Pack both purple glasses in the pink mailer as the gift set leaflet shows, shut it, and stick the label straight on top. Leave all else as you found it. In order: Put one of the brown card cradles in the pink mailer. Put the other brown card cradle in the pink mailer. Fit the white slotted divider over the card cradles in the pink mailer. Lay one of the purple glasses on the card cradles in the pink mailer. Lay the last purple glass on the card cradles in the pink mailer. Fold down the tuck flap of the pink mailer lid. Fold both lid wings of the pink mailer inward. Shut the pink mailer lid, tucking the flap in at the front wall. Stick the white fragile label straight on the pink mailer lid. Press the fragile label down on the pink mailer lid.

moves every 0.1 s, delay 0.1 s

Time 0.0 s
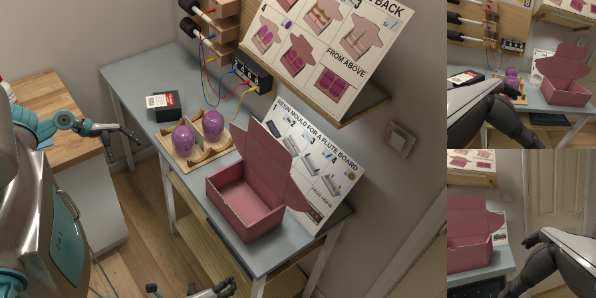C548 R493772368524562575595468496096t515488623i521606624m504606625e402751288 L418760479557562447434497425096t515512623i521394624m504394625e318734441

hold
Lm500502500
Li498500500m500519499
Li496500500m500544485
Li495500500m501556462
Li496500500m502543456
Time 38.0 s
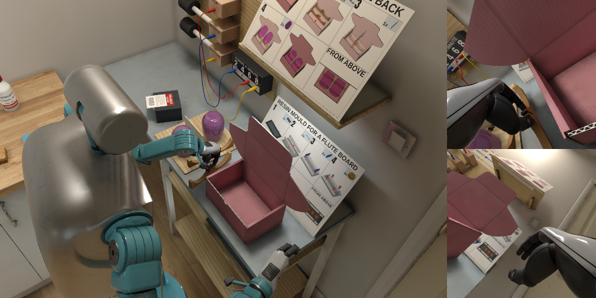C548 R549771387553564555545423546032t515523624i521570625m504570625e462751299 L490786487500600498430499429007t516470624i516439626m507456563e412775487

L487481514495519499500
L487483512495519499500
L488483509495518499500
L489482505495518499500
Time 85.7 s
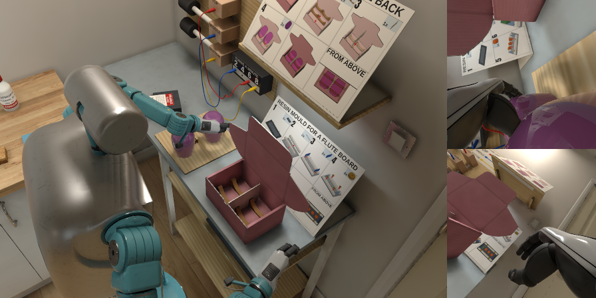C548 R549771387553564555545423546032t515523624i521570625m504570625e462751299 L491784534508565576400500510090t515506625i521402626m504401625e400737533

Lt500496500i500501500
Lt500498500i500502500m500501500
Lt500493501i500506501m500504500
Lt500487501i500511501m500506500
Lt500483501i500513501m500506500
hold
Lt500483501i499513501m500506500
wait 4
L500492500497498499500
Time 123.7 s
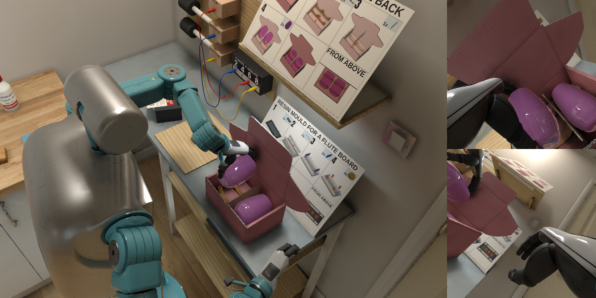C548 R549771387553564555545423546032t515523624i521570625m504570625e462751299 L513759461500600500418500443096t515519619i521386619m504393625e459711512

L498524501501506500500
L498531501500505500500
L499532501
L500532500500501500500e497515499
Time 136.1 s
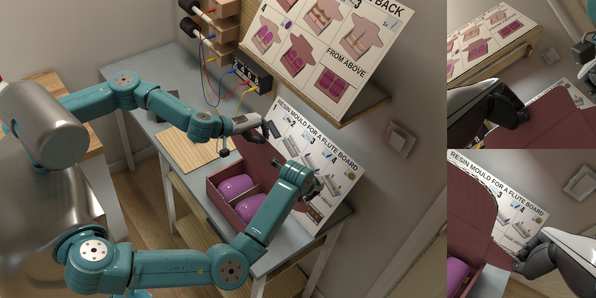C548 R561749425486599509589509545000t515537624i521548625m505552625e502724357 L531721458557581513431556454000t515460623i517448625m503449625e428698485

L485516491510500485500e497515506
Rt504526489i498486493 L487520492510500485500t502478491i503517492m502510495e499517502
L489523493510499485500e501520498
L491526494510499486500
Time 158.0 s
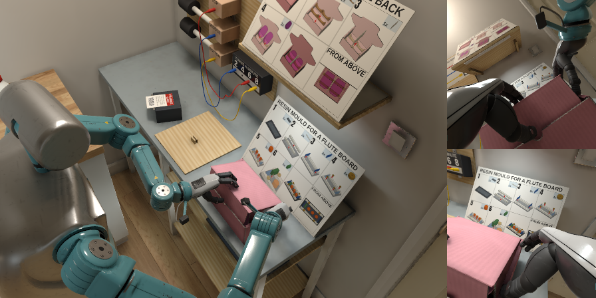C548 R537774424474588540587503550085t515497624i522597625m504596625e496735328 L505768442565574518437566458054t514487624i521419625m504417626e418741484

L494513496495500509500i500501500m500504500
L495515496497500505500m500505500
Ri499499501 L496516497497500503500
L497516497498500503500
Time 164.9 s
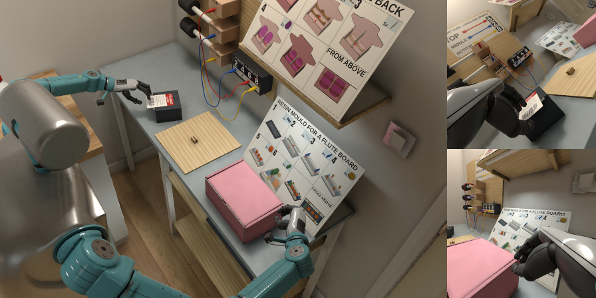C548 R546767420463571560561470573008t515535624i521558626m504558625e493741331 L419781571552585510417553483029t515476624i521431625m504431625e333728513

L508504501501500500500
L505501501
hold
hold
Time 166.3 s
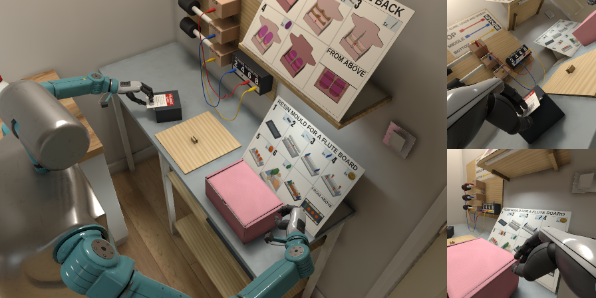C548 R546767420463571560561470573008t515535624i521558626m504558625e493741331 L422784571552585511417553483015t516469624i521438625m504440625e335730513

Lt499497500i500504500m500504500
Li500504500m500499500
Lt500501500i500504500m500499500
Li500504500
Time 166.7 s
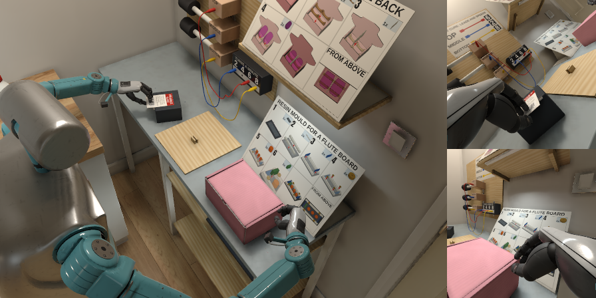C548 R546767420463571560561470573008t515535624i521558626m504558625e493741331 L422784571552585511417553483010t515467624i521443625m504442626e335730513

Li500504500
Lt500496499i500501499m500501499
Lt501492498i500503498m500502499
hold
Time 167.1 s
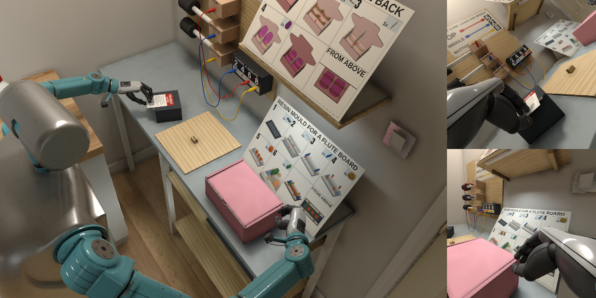C548 R546767420463571560561470573008t515535624i521558626m504558625e493741331 L422784571552585511417553483010t515469624i521446626m504442625e335730513

hold
Lm500501500
Lt500494499
hold
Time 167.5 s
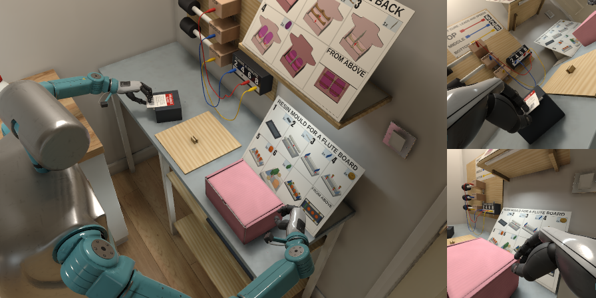C548 R546767420463571560561470573008t515535624i521558626m504558625e493741331 L422784571552585511417553483007t515466624i521445625m504443625e335730513

hold
hold
hold
hold
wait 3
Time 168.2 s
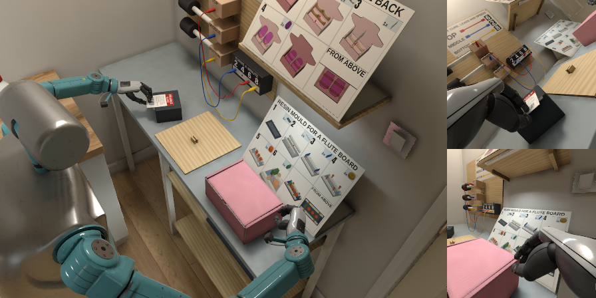C548 R546767420463571560561470573008t515535624i521558626m504558625e493741331 L422784571552585511417553483007t515466624i521446625m504443625e335730513

L502494500
L503488501
L505484501t501493498m500502499
L505484501t501494498i500503499
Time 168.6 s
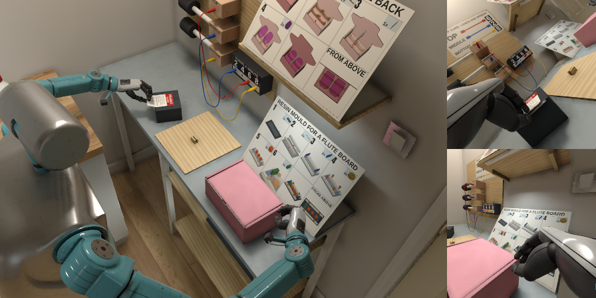C548 R546767420463571560561469573008t515535624i521558626m504558625e493741331 L422780571552585511417553483002t515463623i521448624m504444625e335728513

L505484501t501495498i500504499m500502499
L504485501t501495499i499505499
L502491500t501495498i499505498m500501500
L501496500t501493498i499506498m500502500
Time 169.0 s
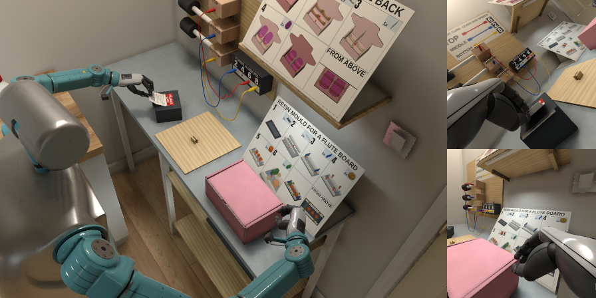C548 R546767420463571560561470573008t515535624i521558626m504558625e493741331 L424774572552585511417553483000t516461623i521448624m504446624e334725515

Lt501493498i500507498
Li500506498m500503499
L501500500i500507497
L503495501t501492498m500503499
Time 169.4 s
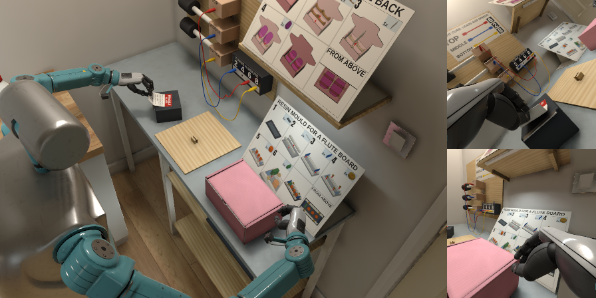C548 R546767420463571560561470573008t515535624i521558626m504558625e493741331 L424774572552585511417553483000t516460623i521449624m504446624e334724515

L506489501
L508485502
L508485502
L508484502
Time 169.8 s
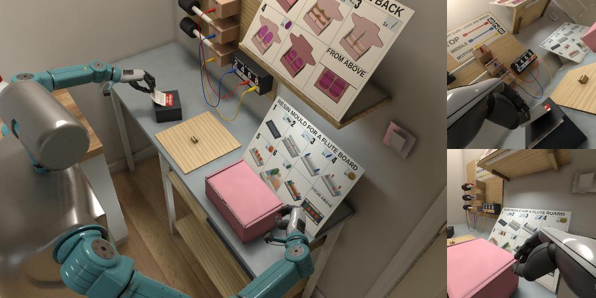C548 R546767420463571560561470573008t515535624i521558626m504558625e493741331 L427769572552585511417553483000t516460623i522449624m504446624e335723515

L508484501t501492497i498507497m500504498
L509483502
L509482502
L508479501
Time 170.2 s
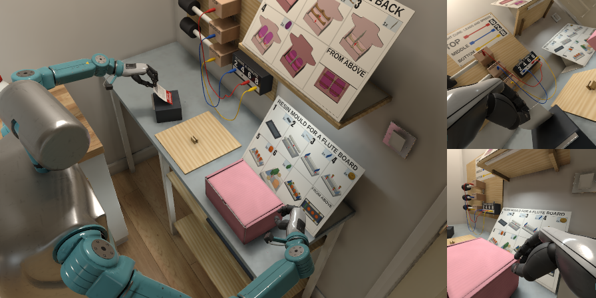C548 R546767420463571560561470573008t515535624i521558626m504558625e493741331 L431762573552585511417553483000t515460623i520449624m504447624e336720517

L506476501
L503476501
L500478500
L499487500
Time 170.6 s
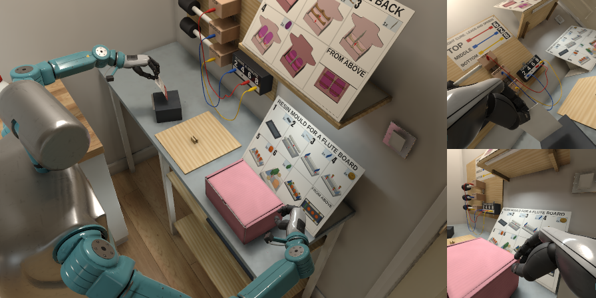C548 R546767420463571560561470573008t515535624i521558626m504558625e493741331 L433752574552585511417553483000t515460623i520449624m504447624e337717518

L500495500
hold
hold
L505498487501497497500
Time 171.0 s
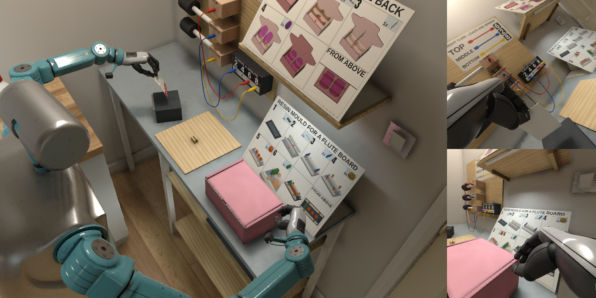C548 R546767420463571560561470573008t515535624i521558626m504558625e493741331 L433750573552585511417553483000t515460623i520449624m504447624e336715518

L511495473502495494500
L517493460503494491500
L520493454504493490500
L521494455503493492500
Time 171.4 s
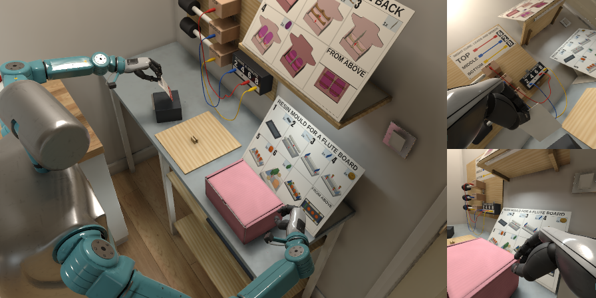C548 R546767420463571560561469573008t515535624i521558626m504558625e493741331 L438748561559579518424562479000t515460623i520449624m504447624e331712516

L520493460503493493500e500495501
L522491462503494494500
L526491458502494494500
L528493455501494496500
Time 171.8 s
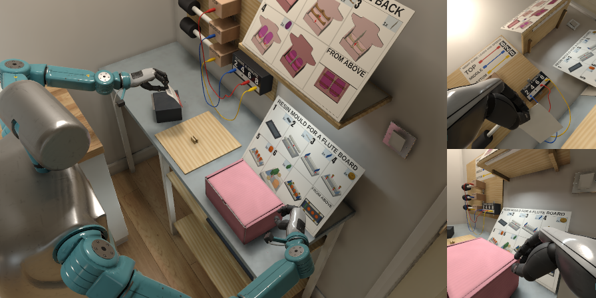C548 R546767420463571560561470573008t515535624i521558626m504558625e493741331 L448744544564572528433570475000t515460623i520449624m504447624e330710516

L530492455501495496500
L532492456501495497500
L534492457500495497500t501492498i500509497
L536493458500496497500e548528503
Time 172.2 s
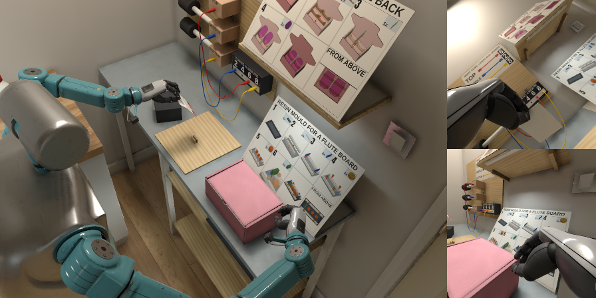C548 R546767420463571560561470573008t515535624i521558626m504558625e493741331 L461741525565568534439573471000t515460623i520449624m504447624e341720518

L536494459500497497500
L537495460500498498500
L537497460499499498500
L537498460499499497500e554521485
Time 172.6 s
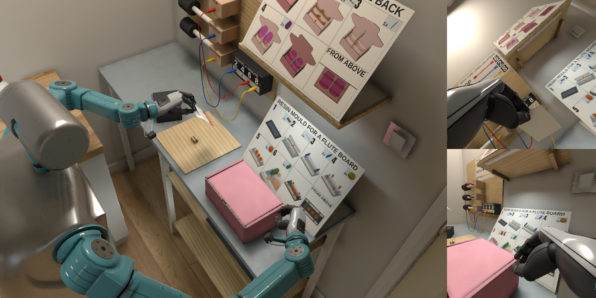C548 R546767420463571560561470573008t515535624i521558626m504558625e493741331 L477738508566566536443575468000t515460624i520450625m504447624e363732518

L536499459499499496500e553518481
L536500459499499497500e551517476
L535503458499499497500e549516472
L533504457499499497500e546513468
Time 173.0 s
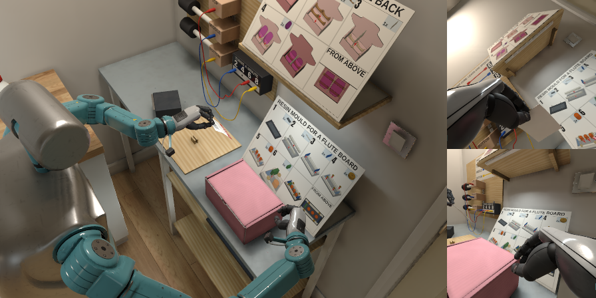C548 R546767420463571560561470573008t515535624i521558626m504558625e493741331 L492738490568563536447577466000t515460624i520450625m504447624e386740510

L532505456499498497500e543511465
L531506455499498498500e541509462
L530508454499498499500e539507459
L528508455499497500500e535504458
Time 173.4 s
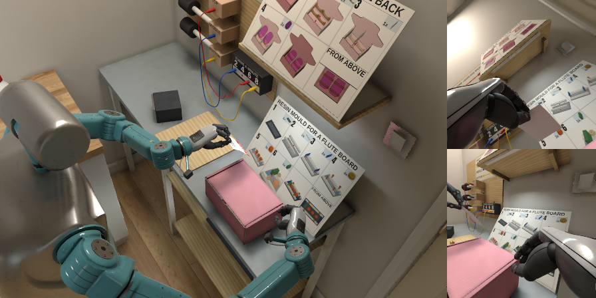C548 R546767420463571560561470573008t515535624i521558626m504558625e493741331 L504740474570562537450578463000t515460624i520450625m504447624e404745495

L525509456500497501500e531501457
L520509461500497502500e527496462
L515508469499498502500e522491472
L510505479499499502500e515489483
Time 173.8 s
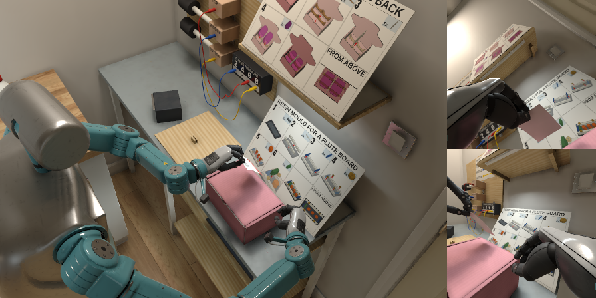C548 R546767420463571560561470573008t515535624i521558626m504558625e493741331 L516744454566563540451577460000t515460624i520450625m504447624e418745477

L505501490
L501500498
hold
hold
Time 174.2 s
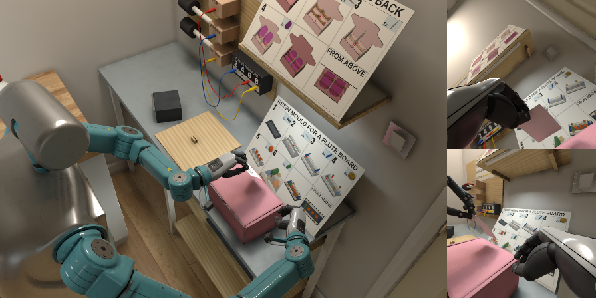C548 R546767420463571560561470573008t515535624i521558626m504558625e493741331 L518745450565564540450576459000t515460624i520450625m504447624e422743473

L499509500498500499500e500500502
L498517499497499498500e500499503
L498518499498499498500e500499502
L499515499498500499500e500499501
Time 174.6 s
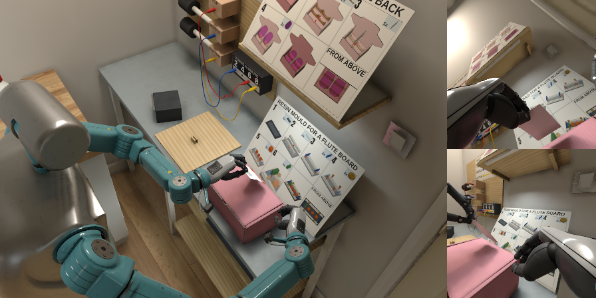C548 R546767420463571560561470573008t515535624i521558626m504558625e493741331 L517749450566564539451576457000t515460624i520450625m504447624e422742473

L497514498e500500501
L495513497499500501500e500500501
L493513496499500502500
L492513495499500502500
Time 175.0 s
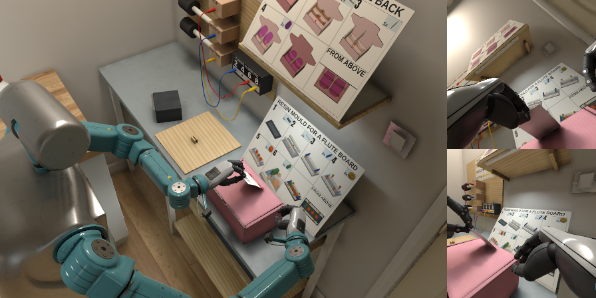C548 R546767420463571560561470573008t515535624i521558626m504558625e493741331 L516755449566565538452575456000t515460624i520450625m504447624e422742474

L492513494499500502500
R499500502 L492513495498500503500
R494500512 L493514495498500503500
R488500524500499499500 L493515496498500504500
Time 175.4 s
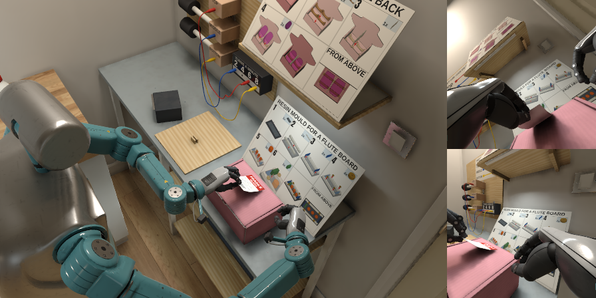C548 R546767421463571560561470573008t515535624i521558626m504558625e493741331 L512761446564568536449573454000t515460624i520450625m504447624e420745473

R484500533 L494515496497500505500
R481500538 L495515497496500506500
R480500539 L497515498496500506500i500509496m500503499e499502499
R481500535 L498514499496500506500
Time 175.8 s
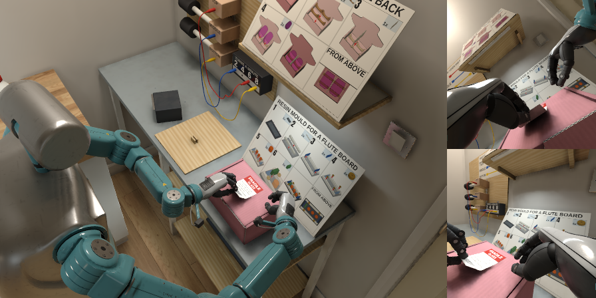C548 R540767433463571560560469574009t515535624i521558626m504558625e493743336 L510767445559573533444567451000t515460624i520450625m504447624e419748472

R489501521 L499508499
R496500507
hold
hold
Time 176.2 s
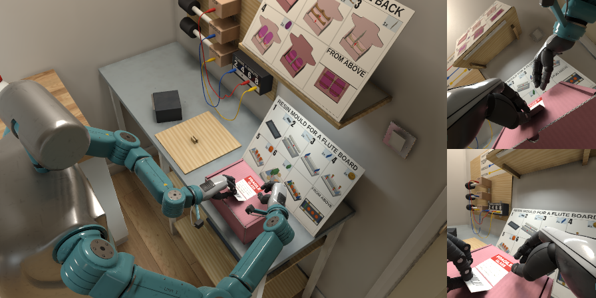C548 R534767443463571560560469574009t515535624i521558626m504559625e493744340 L509771445556577531441563449000t515461624i522450624m504448624e419748472

hold
hold
R501501500
hold
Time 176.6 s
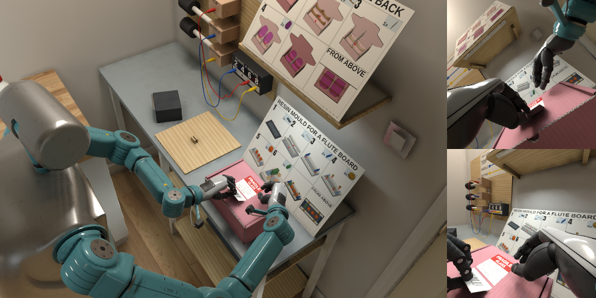C548 R534767442463571560560469574009t515535624i521558626m504559625e493744340 L509771445556577531441563449000t515461624i522450624m504448624e419748472

hold
hold
R493503512
R486505523
R484506525
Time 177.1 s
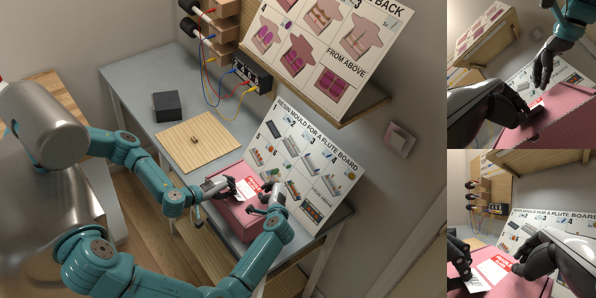C548 R534768444463571560560469574009t515535624i521558626m504559625e493744341 L509771444556577531441563449000t515461624i522450624m504448624e419748472

R487507521
R490507516e499501509
R492508511e499501506
R496507506e499502504
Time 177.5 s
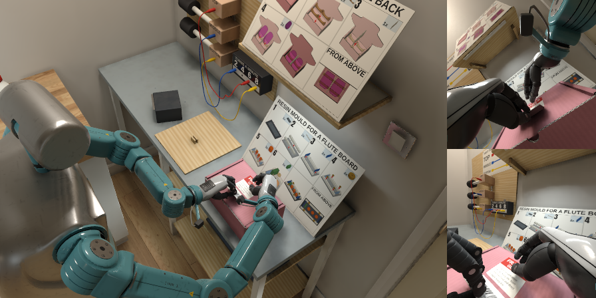C548 R528771453463571560560469574009t515535624i521558626m504559625e493746347 L509771445556577531441563449000t515461624i522450624m504448624e419748472

R498507503
R500505501
hold
hold
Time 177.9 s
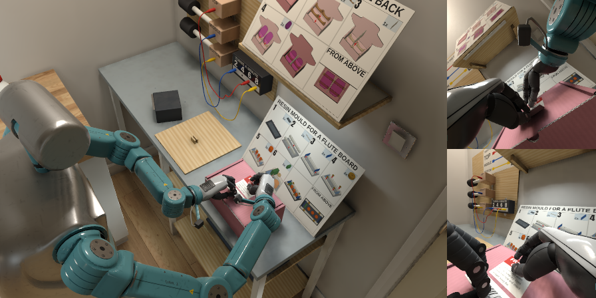C548 R527773455463571560560469574008t515535624i521558626m504558625e492746348 L509771445556577531441563449000t515461624i522451624m504448624e419748472

Ri500499499 Lt501492497i499507497
R500502500t500504499i499496499m500499500 L500501499t500497499i499502499m500501500
Rt500508498i499494498m500498499 L496500497t500501500i500499500m500499500
L491498494t500501500i500498500m500498500
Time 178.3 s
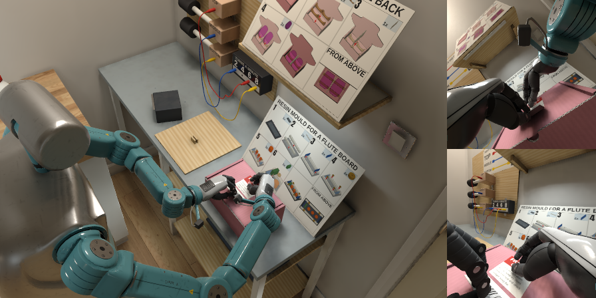C548 R527773455463571560560469574007t515535624i521557625m504558625e492746348 L509771444556577531441563449000t515461624i522450624m504448624e419748472

R499502499498503502500t500503499i500499499m499500500 L487497491t500502500i500498500m500498500
R498502498497506505500t500495501i500505501m500505502 L486496490t500503500i500497500m500497500
R497502497497506505500t500489502i501510502m500510503 L488495492t500506499i500492500m500494500
R497502498497505505500t500491502i501507502m500508503 L490494495t500503500i500495501m500497501
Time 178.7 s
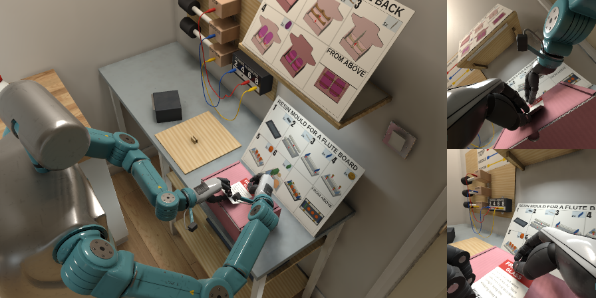C548 R526773455463571560565473571002t515539623i521556624m504556623e493746347 L504770441556577531441563449003t515464624i522447624m504445624e417750472

R497502499497505504500t500489501i500509501m500512502 L491487503t500507500i500491501m500493501e500495509
R497503499498504504500t499494501i500502500m500506501 L490480512500501500500t500510501i500488501m500489501
R497503498498503503500t499489501i500507500m500512501 L488477520503506498500t500515500i500483500m500484500
R497503498498503503500t498492501i500502500m500506501 L486478524506510497500t500516500i500483500m500483500
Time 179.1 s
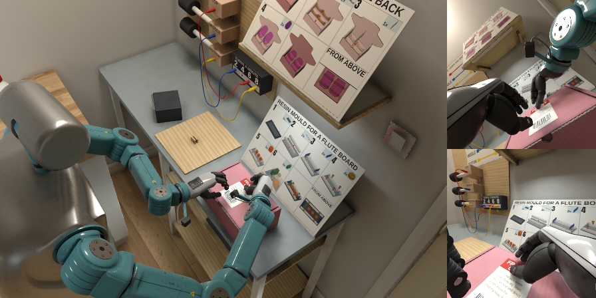C548 R525773454463570561571479567019t516531624i521564626m504566625e493744344 L500764443557577530440563451022t515473624i522436625m504435625e417749476

R497502498498503502500t498486500i500507500m499510500 L486481526508513496500t500511500
R497502498498502502500t497490500i500502500m500502500 L486486524508514496500i499494500e474485544
R497503498498502502500t497484500i500507500m500504500 L487488522507513496500e474484539
R496503498t496488500i500503500m500499500 L489490518506511496500e476486531
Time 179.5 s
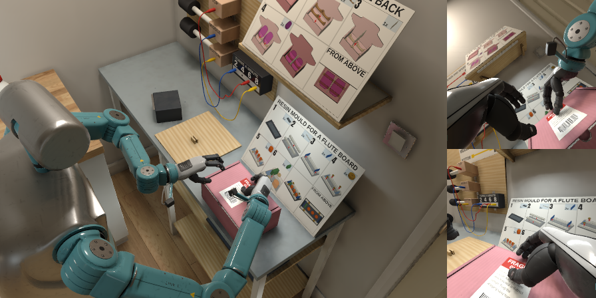C548 R524773454463571561574482565034t517524624i521570626m504575626e494744343 L495757452565571527437570468049t515485624i522422625m504421625e408744493

R496503497499501501500t496483500i500508500m500504500 L494495510504507498500e485491518
R497503497499501502500t497490500i500504500m500501500 L499499503501503499500
R497503497499501502500t497486499i500508500m500507500 L501500500
R497503497499501501500t497492499i500504499m500503499
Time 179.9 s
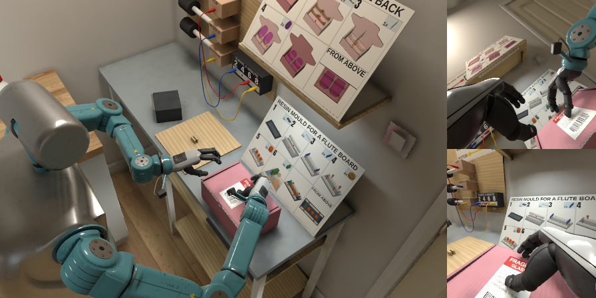C548 R523773453463570561576485564051t515511624i521577626m504577626e494744342 L492754457571567523437574479050t515486625i521421625m504421625e401740502

R496503497499501501500t497489499i500507500m500508500
R496503497499501501500i500505500m500506500
R497502498499501501500t497491499i500507500m500507500
R497503498499501500500t497492499i500506500m500505500
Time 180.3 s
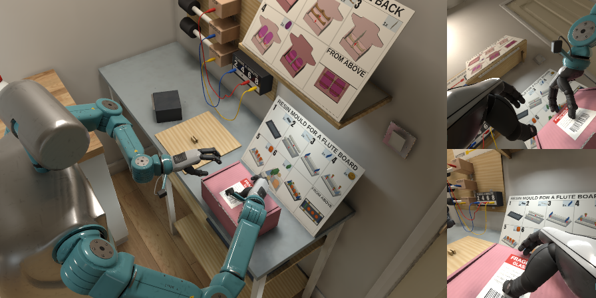C548 R521773452463570560577487563067t515502623i521584626m504585626e493744341 L492754457571567523437574479050t515486625i521421625m504421625e401740502

R497503498499501500500t497493499i500506500m500506500
R496502497t497493500i500505500m500506500
Rt497494500i500504500m500506500
R497502498500501501500i500504500m500505500
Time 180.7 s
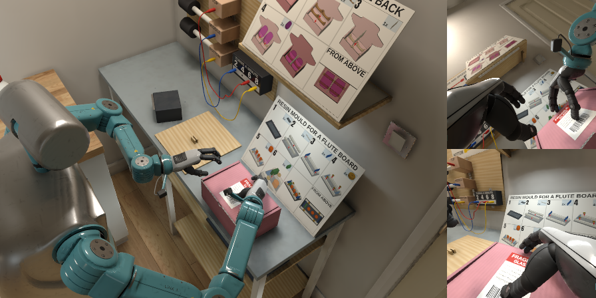C548 R520773451463571560578488562079t515496623i521590626m504591625e493744339 L492754457571567523437574479050t515486625i521421625m504421625e401740502

R497503498t498495499i500505500m500504500
R497503497t498497500
R498502498499500500500t498498500
Rt498501500
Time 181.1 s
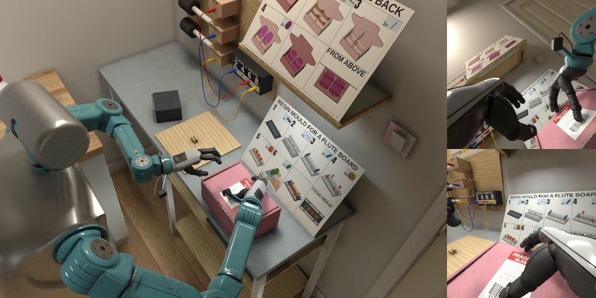C548 R519773451463570561578489561089t515492623i521596626m504596625e493744338 L492754457571567523437574479050t515486625i521421625m504421625e401740502

Rt498502500
Rt499504500
Rt499505501m499499500
Rt499506501
R500500499t499501501i500504500m499503500
R500492499t499498500i500506500m499506500
